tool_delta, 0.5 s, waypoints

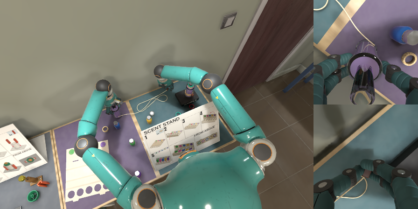R 41 961 663, 20 96 20, 96 -15 -22, 0, tips 0 -11 144, 12 0 143, -12 12 147. L -289 929 491, 0 100 -1, -43 -1 -90, 41, tips 0 29 145, 12 -28 146, -12 -28 147. Base. Camera 1022, -3 87 49, 100 3 0

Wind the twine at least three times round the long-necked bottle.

R517512439505506495500t500512495i500498499m500481492 L500500499500500500485t500485497i500513497m500515496 B500500500
